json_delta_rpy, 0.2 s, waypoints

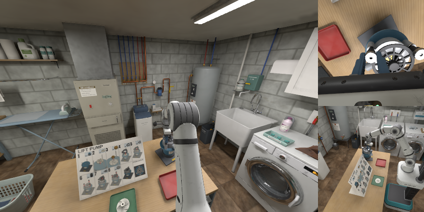R 620 -140 213, 0 0 -100, 97 -24 0, 24. Base. Camera 12 121 780, 87 -29 -39, -32 -95 0

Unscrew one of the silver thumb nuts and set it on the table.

{"arm": {"position": {"x": 0.2, "y": -0.1, "z": 3.5}, "rotation": {"roll": -0.3, "pitch": -0.4, "yaw": 29.0}, "grip": 0.00}, "base": {"forward": 0.0, "left": 0.1, "turn_left": 0.0}}
